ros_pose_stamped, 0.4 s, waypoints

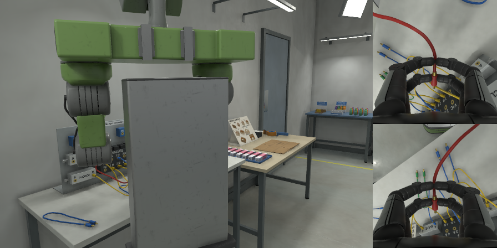R 558 -77 226, 0 -1 -100, 1 100 -1, 0, tips 18 -8 132, 18 6 131, -18 10 130, -18 -12 130. L 583 175 184, 0 0 -100, 52 86 0, 0, tips 18 8 131, 18 -8 131, -18 -12 129, -18 11 129. Base. Camera -706 204 578, 92 -35 -16, -36 -93 -2
right_pose: {position: {x: 0.5584, y: -0.0775, z: 0.2263}, orientation: {x: 0.007, y: 1.000, z: -0.005, w: 0.001}}
right_gripper: {position: 0.0000}
right_thumb: {thumb_x: 0.0182, thumb_y: -0.0084, thumb_z: 0.1318}
right_index: {index_x: 0.0184, index_y: 0.0063, index_z: 0.1309}
right_middle: {middle_x: -0.0184, middle_y: 0.0105, middle_z: 0.1296}
right_ring: {ring_x: -0.0184, ring_y: -0.0118, ring_z: 0.1296}
left_pose: {position: {x: 0.5833, y: 0.1754, z: 0.1839}, orientation: {x: -0.268, y: -0.963, z: -0.002, w: 0.002}}
left_gripper: {position: 0.0000}
left_thumb: {thumb_x: 0.0181, thumb_y: 0.0075, thumb_z: 0.1314}
left_index: {index_x: 0.0184, index_y: -0.0077, index_z: 0.1314}
left_middle: {middle_x: -0.0184, middle_y: -0.0118, middle_z: 0.1294}
left_ring: {ring_x: -0.0184, ring_y: 0.0108, ring_z: 0.1292}
base: {forward: 0.0000, left: 0.0000, turn_left: 0.000}

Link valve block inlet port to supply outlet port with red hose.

right_pose: {position: {x: 0.5576, y: -0.0781, z: 0.2266}, orientation: {x: 0.003, y: 1.000, z: -0.005, w: 0.001}}
right_thumb: {thumb_x: 0.0187, thumb_y: 0.0133, thumb_z: 0.1130}
right_index: {index_x: 0.0184, index_y: -0.0252, index_z: 0.1020}
right_middle: {middle_x: -0.0184, middle_y: -0.0186, middle_z: 0.1052}
right_ring: {ring_x: -0.0184, ring_y: 0.0181, ring_z: 0.1064}
left_pose: {position: {x: 0.4744, y: 0.0694, z: 0.1714}, orientation: {x: -0.036, y: -0.999, z: 0.002, w: -0.002}}
left_thumb: {thumb_x: 0.0183, thumb_y: -0.0138, thumb_z: 0.1123}
left_index: {index_x: 0.0184, index_y: 0.0240, index_z: 0.1021}
left_middle: {middle_x: -0.0184, middle_y: 0.0168, middle_z: 0.1058}
left_ring: {ring_x: -0.0184, ring_y: -0.0177, ring_z: 0.1058}
